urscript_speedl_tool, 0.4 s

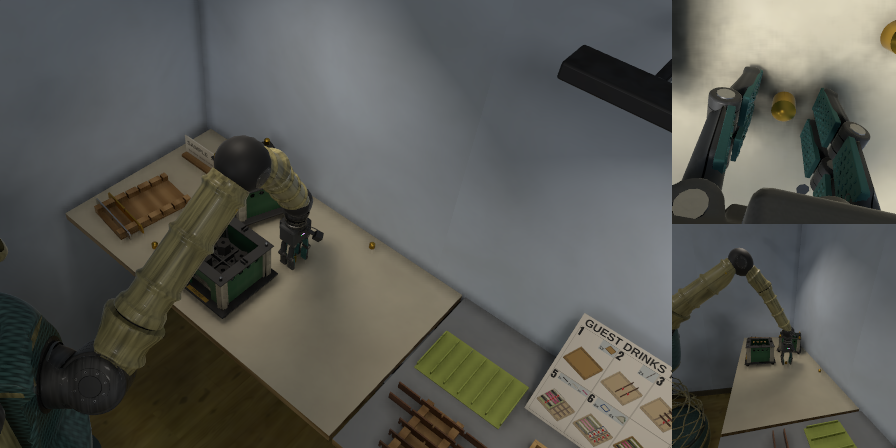R -6 1531 1330, 0 100 0, 65 0 76, 45. Base. Camera 2332, 6 72 69, 100 -8 0

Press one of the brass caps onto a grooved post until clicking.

speedl(in_tool([0.001, 0.000, 0.001, 0.00, 0.00, 0.00]), a=5)
rq_move(244)
set_base([0.000, 0.000, 0.000])
